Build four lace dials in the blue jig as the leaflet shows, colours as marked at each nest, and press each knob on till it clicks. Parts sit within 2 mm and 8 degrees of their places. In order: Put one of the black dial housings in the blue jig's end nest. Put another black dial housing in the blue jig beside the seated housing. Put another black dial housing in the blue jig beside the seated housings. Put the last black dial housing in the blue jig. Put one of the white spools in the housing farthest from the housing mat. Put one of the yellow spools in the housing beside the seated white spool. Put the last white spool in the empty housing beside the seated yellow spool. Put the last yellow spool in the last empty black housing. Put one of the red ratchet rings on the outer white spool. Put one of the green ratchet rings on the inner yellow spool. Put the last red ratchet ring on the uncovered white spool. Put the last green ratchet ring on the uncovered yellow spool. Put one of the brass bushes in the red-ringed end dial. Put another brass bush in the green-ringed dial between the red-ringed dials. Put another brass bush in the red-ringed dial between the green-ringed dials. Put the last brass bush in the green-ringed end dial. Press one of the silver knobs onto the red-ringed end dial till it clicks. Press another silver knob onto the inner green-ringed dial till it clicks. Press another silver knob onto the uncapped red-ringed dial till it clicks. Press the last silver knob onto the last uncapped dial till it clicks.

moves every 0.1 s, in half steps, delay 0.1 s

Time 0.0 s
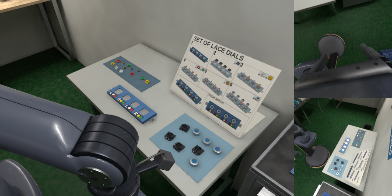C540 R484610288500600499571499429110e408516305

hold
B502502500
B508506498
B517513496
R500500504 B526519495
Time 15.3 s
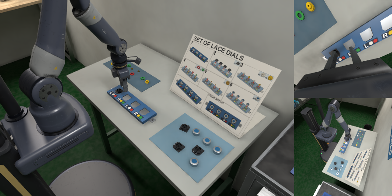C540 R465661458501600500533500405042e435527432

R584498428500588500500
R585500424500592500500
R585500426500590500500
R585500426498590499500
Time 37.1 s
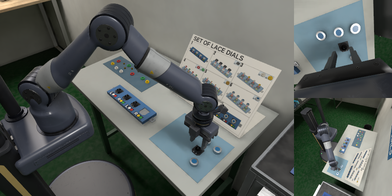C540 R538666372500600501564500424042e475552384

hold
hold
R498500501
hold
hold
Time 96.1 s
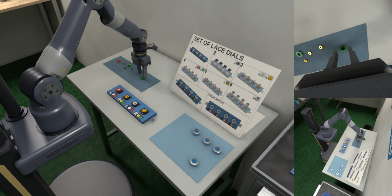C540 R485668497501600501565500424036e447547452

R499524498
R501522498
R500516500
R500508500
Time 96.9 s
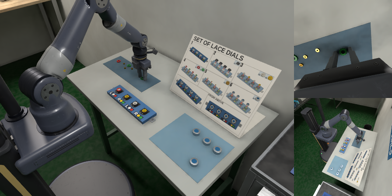C540 R485674497501600501565500424036e449551454

hold
hold
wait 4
R501482498
R499462496
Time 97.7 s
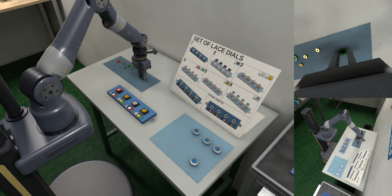C540 R484674497501600501565500424025e448550454

R493446481
R483442464
R473454439
R463472417
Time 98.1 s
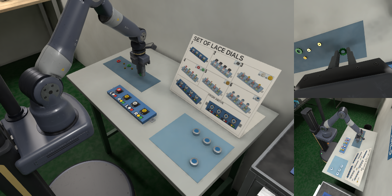C540 R483664493501600501565500424025e445543449

R458486405
R458494403
R458500403
R458502405
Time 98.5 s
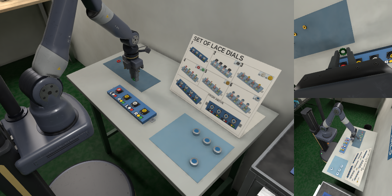C540 R474660474501600502565501424025e440532438

R463504417
R469506431
R481508455
R488508474
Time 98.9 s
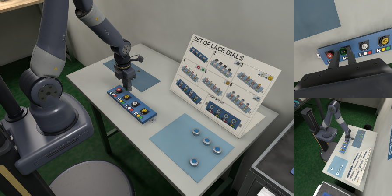C540 R466662455501600501565501424025e437527429

R495506488
R499502496
hold
hold
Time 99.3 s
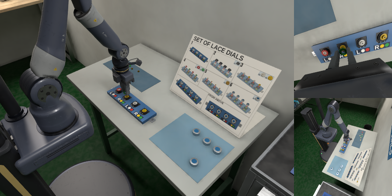C540 R465663453501600501565500424025e438527429

hold
hold
R500500500
R502500501
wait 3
R498510499
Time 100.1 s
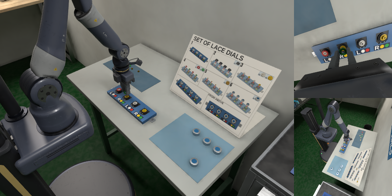C540 R465663453501600501565500424025e438527429

R498518499
R501520498
R501518498
R501514498
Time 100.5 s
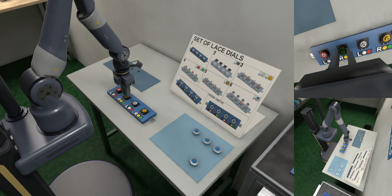C540 R465666453501600501565500424025e440529431

R500508500
R500504500
hold
R501504498
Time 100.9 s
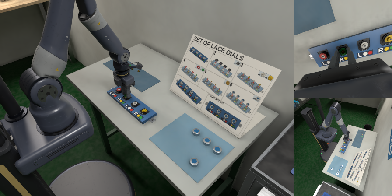C540 R465668453501600501565500424025e441530433

hold
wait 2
R498500499
R498502499500500500510
hold
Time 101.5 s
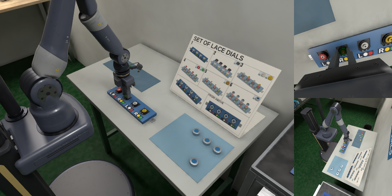C540 R465669453501600501565500424029e442531433

hold
R501498498
hold
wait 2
R500480500
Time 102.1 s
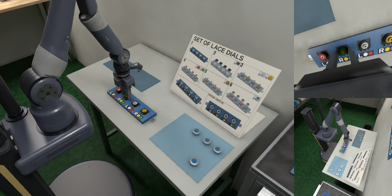C540 R465669453501600501565500424035e442531433

R498464506
R492464531
R485472560
R481482584
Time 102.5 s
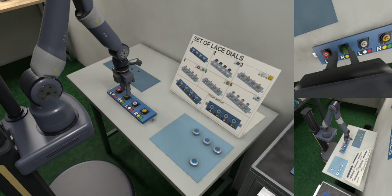C540 R464663456501600501565500424035e437528431

R480492596
R478496602
R479498600
R478498602
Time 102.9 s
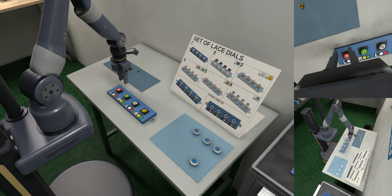C540 R460661477501600501565500424035e433530440

R478500604
R476500603
R476498601
R478498604
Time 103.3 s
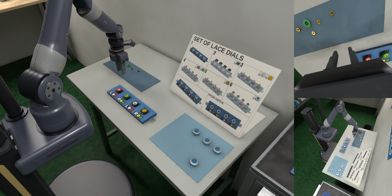C540 R455661499501600501565500424035e430536451

R478498602
R478498602
R479498600
R478502602
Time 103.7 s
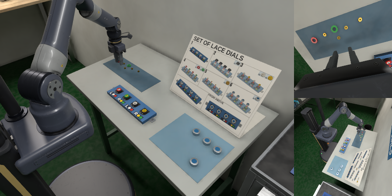C540 R451661522501600501564500424035e427546463

R479508598
R483520578
R487528561
R493528533
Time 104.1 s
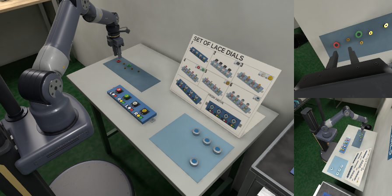C540 R446664545501600501564500424035e424563476

R497522512
R499510502
hold
R501498498
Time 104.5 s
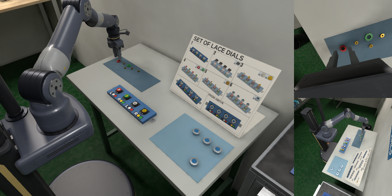C540 R445668548501600501564500423035e424567477

hold
hold
hold
R501496496
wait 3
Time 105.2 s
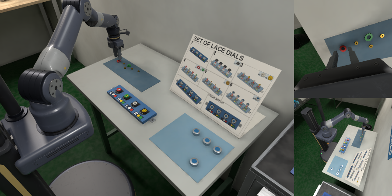C540 R446668548501600501564500424035e424566477

R499508498
R499520498
R499524496
R499522496
R501514498
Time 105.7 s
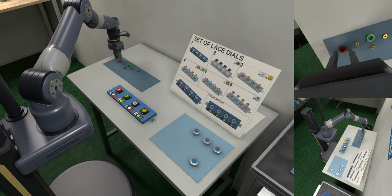C540 R445672548501600501564500424035e425569478

R501508498
hold
hold
R499498498500500500486
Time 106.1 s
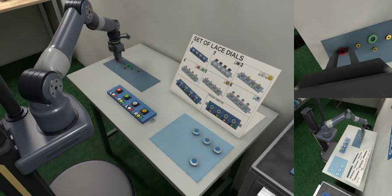C540 R446674548501600501564500424035e425570478

hold
hold
R501498498
hold
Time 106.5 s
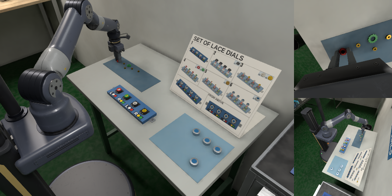C540 R445674548501600501564500424025e425570478

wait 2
R499478498
R500458494
R506442479
R512442458
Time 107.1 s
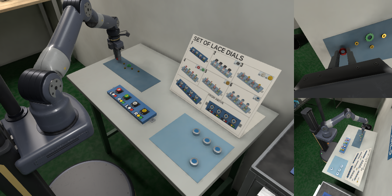C540 R446669547501600501564500424025e424567477

R520454429
R526472406
R532486393
R530494390
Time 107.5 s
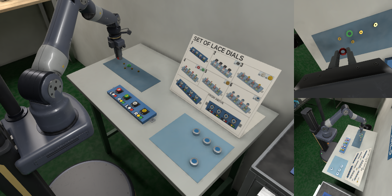C540 R450660531501600502564501424025e426552468

R531498388
R530498390
R530500390
R530500392
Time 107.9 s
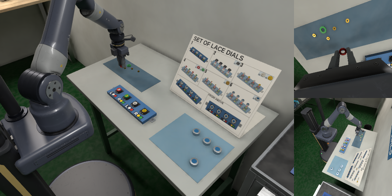C540 R457660507501600502565501424025e430540456

R532498391
R533498389
R530498390
R530500392
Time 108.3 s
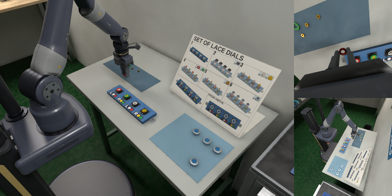C540 R464660484501600502565501424025e434533444

R530500390
R532500393
R532500393
R529500394
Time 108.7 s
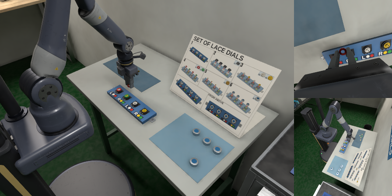C540 R471660457501600501565501424025e439528430

R525502407
R522506427
R515510452
R507510473
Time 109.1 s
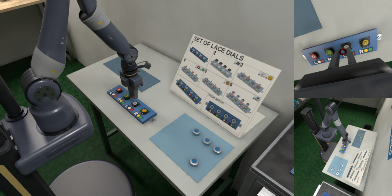C540 R475661442501600501565501424025e442527422

R503506488
hold
hold
hold
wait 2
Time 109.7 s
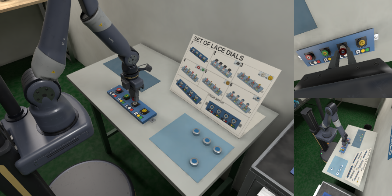C540 R476663440501600501565500424025e444527421

R498500499
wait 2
R500500500
hold
R501504498
R499514498
R498520499
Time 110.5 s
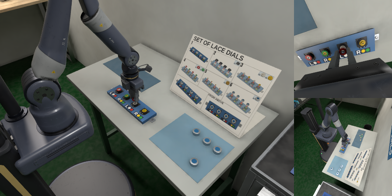C540 R476664440501600501565500424025e444527422

R500520500
R500516500
R500510500
R501506498
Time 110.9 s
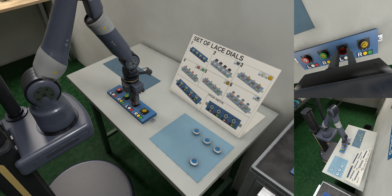C540 R476668440501600501565500424025e447530424

R499504498
R499504498
hold
hold
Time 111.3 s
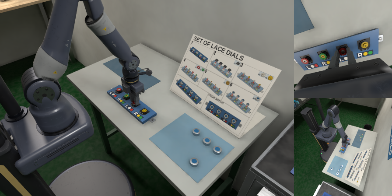C540 R476668440501600501565500424025e448531424

hold
hold
hold
hold
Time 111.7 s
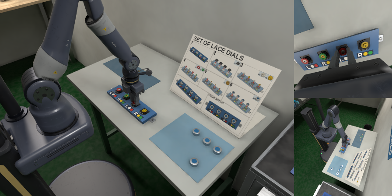C540 R476668440501600501565500424025e448531424

hold
R499504498
R498506499
hold
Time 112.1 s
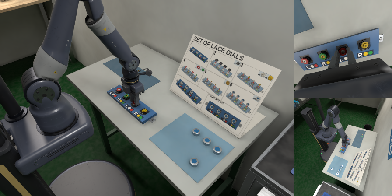C540 R476669440501600501565500424025e449531424

R500502500
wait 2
R500500500
R500498500500500500510
hold
